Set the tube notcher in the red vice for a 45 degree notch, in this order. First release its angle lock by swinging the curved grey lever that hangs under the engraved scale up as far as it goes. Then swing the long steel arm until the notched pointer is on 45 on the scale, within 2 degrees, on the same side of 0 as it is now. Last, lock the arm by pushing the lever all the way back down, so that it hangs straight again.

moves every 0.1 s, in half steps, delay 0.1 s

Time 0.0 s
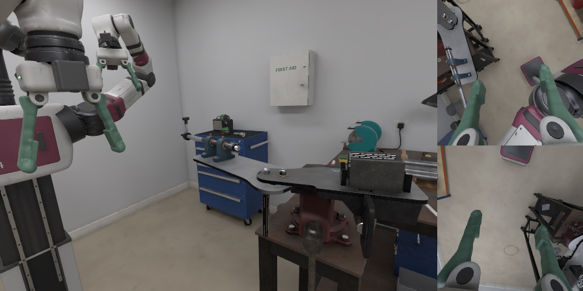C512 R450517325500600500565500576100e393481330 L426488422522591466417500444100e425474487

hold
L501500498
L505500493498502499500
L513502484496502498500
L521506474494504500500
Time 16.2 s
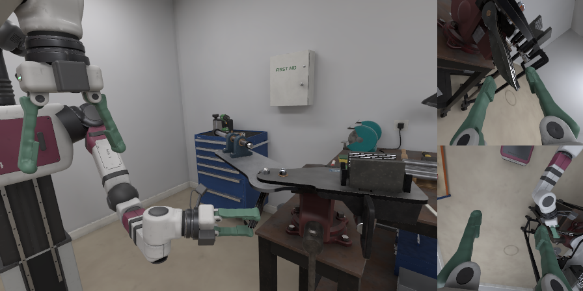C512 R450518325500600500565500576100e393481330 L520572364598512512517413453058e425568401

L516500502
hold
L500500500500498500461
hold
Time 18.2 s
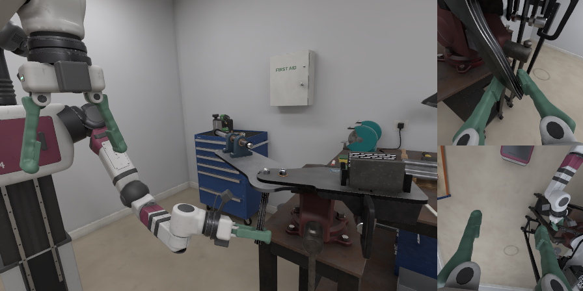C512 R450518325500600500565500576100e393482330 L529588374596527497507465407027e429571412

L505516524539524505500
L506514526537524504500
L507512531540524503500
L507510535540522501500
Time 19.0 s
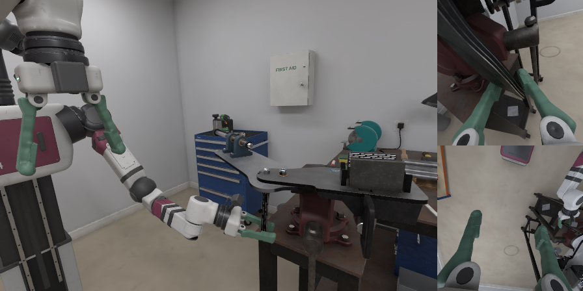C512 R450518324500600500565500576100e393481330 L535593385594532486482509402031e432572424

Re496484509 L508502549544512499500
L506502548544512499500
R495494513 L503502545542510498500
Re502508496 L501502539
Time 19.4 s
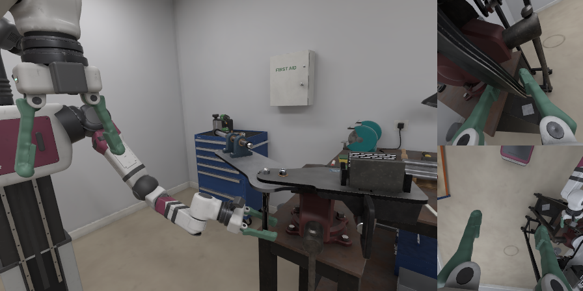C512 R450518323500600501565500576100e392479331 L537593388593532485475529408035e433572427

L497502533523502501500
hold
hold
L490504524517500501540
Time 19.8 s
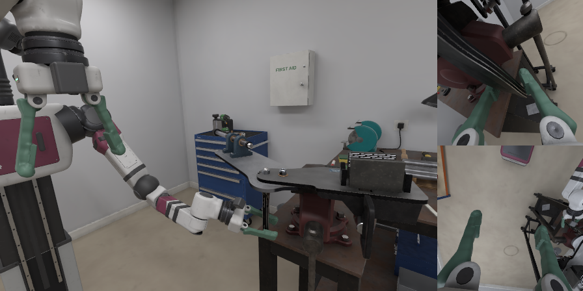C512 R450518323500600500565500576100e392480331 L538593389593532485474533409036e433571428

L487506521514498502540
L485506515513498501540
L482506512513498501540
L481506509510496502540
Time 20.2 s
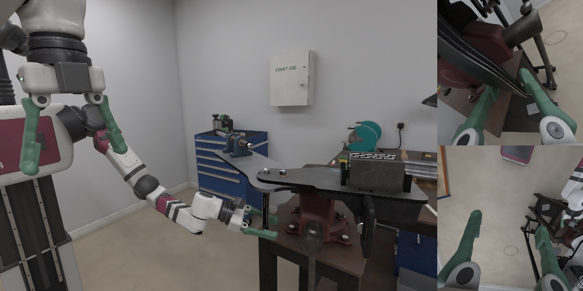C512 R451518324499600500565500576100e392479331 L537593389594532486474534410041e433571427

R494496504e498492504 L486506503504498502540
R499498502e500500500 L477500499501500503540
R501500498e503518488 L462492497501500503540
R499502493 L443484496500500500533
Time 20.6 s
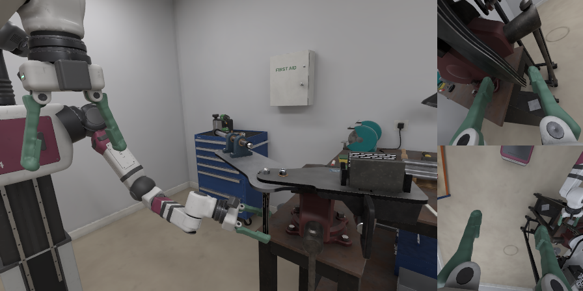C512 R450517326500600500565500576100e393479331 L532593391593534488475536410072e430573428

R497500492 L427476494
L419472497
L420472500
L435478501
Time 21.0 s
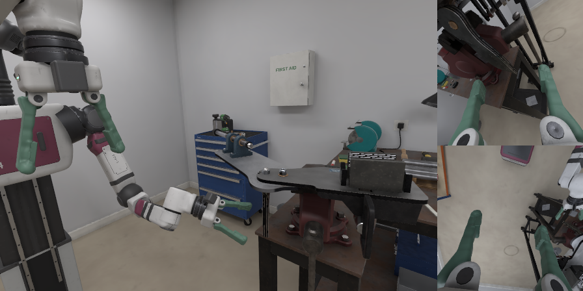C512 R450517324500600500565500576100e393482330 L516587390593533487475536410100e418579429

L454486501
L478494500
L496500500
hold
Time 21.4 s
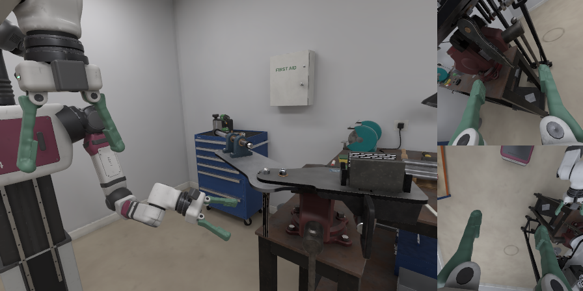C512 R450517325500600500565500576100e393481330 L508585390594533488475536410100e408582428

hold
hold
hold
R498500499
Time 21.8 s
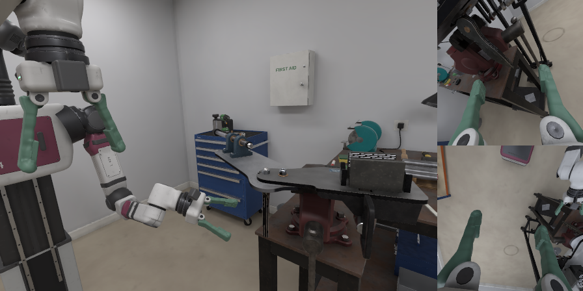C512 R450517325500600500565500576100e393481330 L508585390594533488475536410100e408582428

hold
hold
R500500500
hold
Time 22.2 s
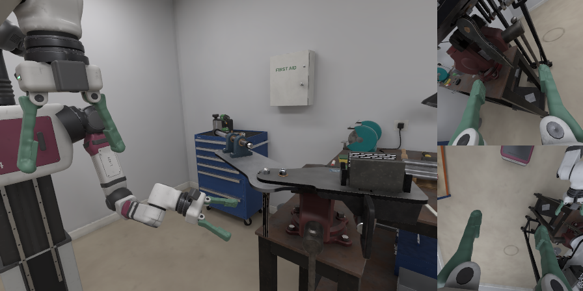C512 R450517325500600500565500576100e393481330 L508585390594533488475536410100e408582428

hold
hold
hold
hold
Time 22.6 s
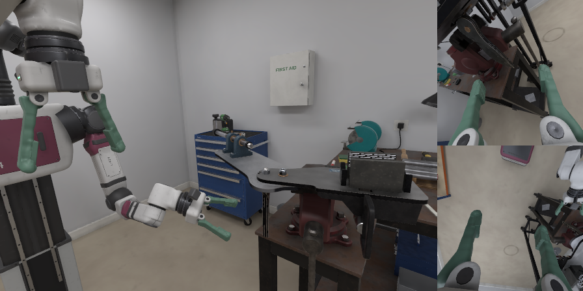C512 R450517325500600500565500576100e393481330 L508585390594533488476536410100e408582428

hold
hold
hold
hold
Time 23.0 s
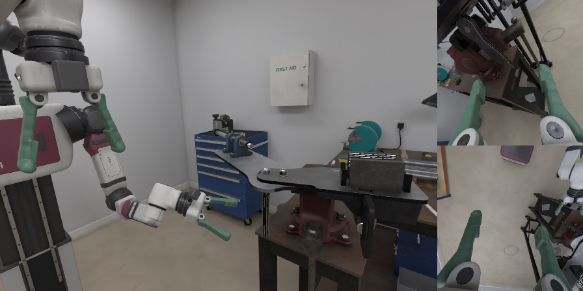C512 R450517325500600500565500576100e393481330 L508585390594533488476536410100e408582428

done
